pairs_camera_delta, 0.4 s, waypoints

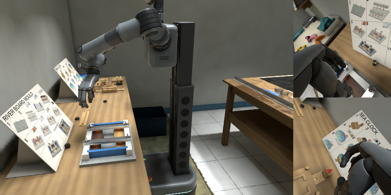R -386 -266 1751, 2 94 35, -75 25 -62, 11, tips 17 27 108, 26 65 109, 6 44 75, -13 40 66. L -285 24 1004, 1 93 36, 19 -36 91, 43, tips 17 -17 124, 26 -77 125, 6 -77 125, -13 -40 66. Base. Camera 590, -2 -93 -36

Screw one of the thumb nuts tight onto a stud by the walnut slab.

R: position x=-1 y=+1 z=+1 rotation rx=-0.1 ry=+0.0 rz=-0.1 grip=+1 thumb thumb_x=+0 thumb_y=+0 thumb_z=+0 index index_x=+1 index_y=+1 index_z=+0 middle middle_x=+0 middle_y=+0 middle_z=+0 ring ring_x=+0 ring_y=+0 ring_z=+0 | L: position x=-77 y=-25 z=+119 rotation rx=-0.2 ry=-8.7 rz=-3.5 grip=+1 thumb thumb_x=+0 thumb_y=+1 thumb_z=+0 index index_x=+0 index_y=+0 index_z=+0 middle middle_x=+0 middle_y=+0 middle_z=+0 ring ring_x=+0 ring_y=+0 ring_z=+0 | base forward=+0 left=+0 turn_left=+0.0
